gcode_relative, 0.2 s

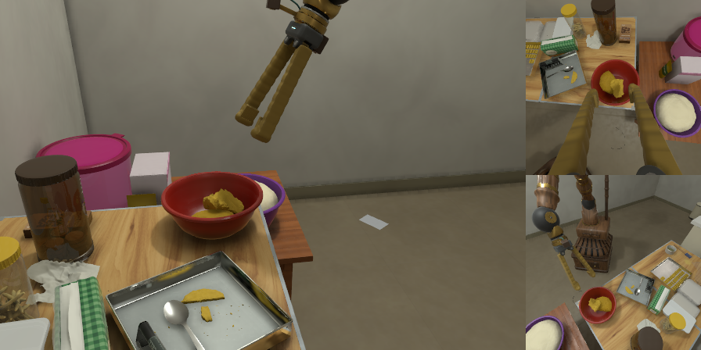R 945 214 229, 29 43 -85, 83 -55 0, 80. Camera 426 906 539, 52 -73 -44, -81 -58 1

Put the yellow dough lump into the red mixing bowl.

G91 G1 X0.0 Y0.1 Z1.1 A-0.2 B0.2 C-0.1 S80.1
